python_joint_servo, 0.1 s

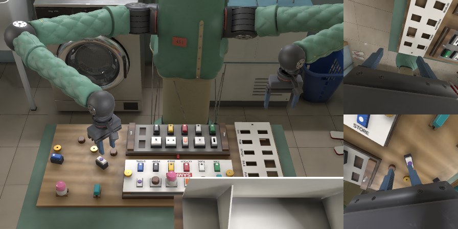R joints 109 52 -104 105 -79 87 4, 766 -274 88, 0 0 -100, 73 -68 0, 38. L joints 138 65 -123 124 112 -90 57, 592 342 181, 0 0 -100, 7 -100 0, 90. Torso joints 517. Base. Camera 1801 -3 1232, -73 -3 -68, -6 100 2
right.servo_j([1.899, 0.899, -1.820, 1.829, -1.377, 1.526, 0.076])
right.gripper.move(0.038)
left.servo_j([2.410, 1.138, -2.143, 2.164, 1.950, -1.565, 1.002])
left.gripper.move(0.090)
torso.move(0.517)
base.move(0.000, 0.000, 0.000)

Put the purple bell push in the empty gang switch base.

right.servo_j([1.876, 0.907, -1.820, 1.791, -1.399, 1.519, -0.058])
